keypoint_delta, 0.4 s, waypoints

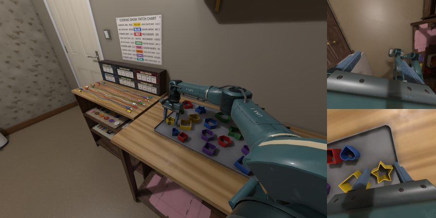R 40 446 561, -13 98 -17, -80 0 60, 67. L -529 178 -62, 0 100 0, 85 0 53, 110. Base. Head -32 33. Camera 474, 0 55 84, 100 0 0

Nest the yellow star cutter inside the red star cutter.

R500499500485500512515500487 B500500500
